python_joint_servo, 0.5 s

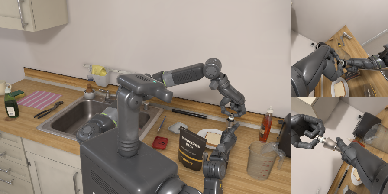R joints 19 8 -24 122 -13 -32 119, 518 -41 242, 55 80 26, 81 -58 6, 0, tips 64 97 78, 23 43 57, 5 42 52, -12 41 46, -28 38 49. L joints 111 9 -75 69 100 -76 1, 497 -88 323, 4 1 -100, -44 90 0, 3, tips 17 -34 106, 18 -59 108, 6 -44 64, -10 -42 57, -21 -41 52. Torso joints 314. Base. Camera -418 -475 865, 64 62 -45, 70 -71 2
right.servo_j([0.324, 0.132, -0.413, 2.124, -0.224, -0.561, 2.083])
right.gripper.move(0.000)
right.move_thumb(0.064, 0.097, 0.078)
right.move_index(0.023, 0.043, 0.057)
right.move_middle(0.005, 0.042, 0.052)
right.move_ring(-0.012, 0.041, 0.046)
right.move_little(-0.028, 0.038, 0.049)
left.servo_j([1.930, 0.153, -1.303, 1.211, 1.738, -1.324, 0.010])
left.gripper.move(0.003)
left.move_thumb(0.017, -0.034, 0.106)
left.move_index(0.018, -0.059, 0.108)
left.move_middle(0.006, -0.044, 0.064)
left.move_ring(-0.010, -0.042, 0.057)
left.move_little(-0.021, -0.041, 0.052)
torso.move(0.314)
base.move(0.000, 0.000, 0.000)

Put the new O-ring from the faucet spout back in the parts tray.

right.servo_j([0.330, 0.138, -0.416, 2.130, -0.216, -0.579, 2.080])
right.move_thumb(0.065, 0.095, 0.079)
right.move_index(0.023, 0.045, 0.056)
right.move_middle(0.005, 0.045, 0.052)
right.move_ring(-0.012, 0.043, 0.046)
right.move_little(-0.028, 0.040, 0.048)
left.servo_j([1.944, 0.126, -1.314, 1.172, 1.743, -1.363, -0.006])
left.gripper.move(0.000)
left.move_thumb(0.019, -0.036, 0.105)
left.move_index(0.019, -0.055, 0.106)
left.move_middle(0.006, -0.044, 0.070)
left.move_ring(-0.010, -0.041, 0.062)
left.move_little(-0.021, -0.039, 0.056)
